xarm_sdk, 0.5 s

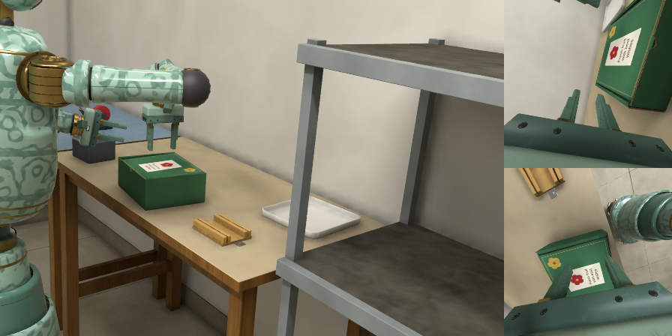R 446 -151 987, -1 1 -100, -96 28 1, 60. L 444 56 976, 88 -42 -20, -20 4 -98, 30. Base. Camera -592 -1501 1472, 69 65 -30, 70 -71 8
right.set_servo_cartesian([445.7, -151.3, 986.7, 179.5, 0.3, -106.1])
right.set_gripper_position(464)
left.set_servo_cartesian([444.4, 56.3, 975.7, -101.4, -2.6, -115.1])
left.set_gripper_position(233)
base.move(0.0, 0.0, 0.0)

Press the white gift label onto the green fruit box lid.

right.set_servo_cartesian([442.0, -165.5, 991.6, 179.3, -0.1, -106.0])
left.set_servo_cartesian([444.5, 56.6, 975.6, -101.3, -2.6, -114.9])
base.move(0.1, 0.0, 0.0)
